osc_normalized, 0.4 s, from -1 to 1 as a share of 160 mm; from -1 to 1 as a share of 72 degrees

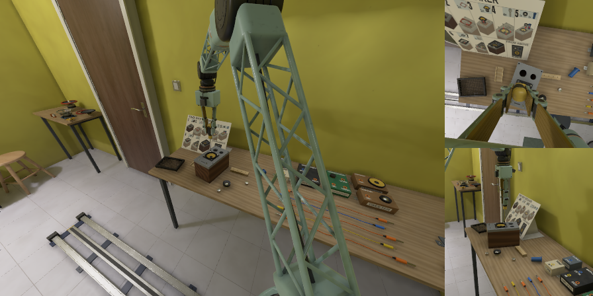R 881 -96 312, 0 0 -100, -76 -65 0, 30. Base. Head -24 32. Camera 61 174 722, 77 -34 -54, -40 -92 0

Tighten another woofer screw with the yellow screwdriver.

[-0.012, 0.002, 0.000, -0.001, -0.003, -0.486, 0.75, 0.000, 0.000, 0.000, 0.000, 0.000]
